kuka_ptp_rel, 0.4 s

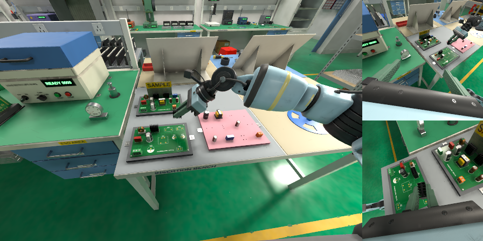R joints 121 32 -88 90 -70 51 -32, 583 -11 102, 9 70 -71, 99 -13 0, 18. L joints 44 60 49 127 -78 97 -9, 392 410 286, 71 -48 -52, -62 -77 -13, 110. Torso joints 319. Base. Head -3 45. Camera 223 -5 421, 70 -4 -71, -6 -100 0

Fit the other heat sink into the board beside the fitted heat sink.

R: PTP_REL {A1 -3.85, A2 -6.57, A3 -0.44, A4 -6.57, A5 3.15, A6 1.75, A7 -11.34}
R: GRIP(0.0)
L: PTP_REL {A1 0.11, A2 0.14, A3 0.06, A4 -0.02, A5 0.13, A6 0.01, A7 0.10}
SET_torso({t1 -0.9})
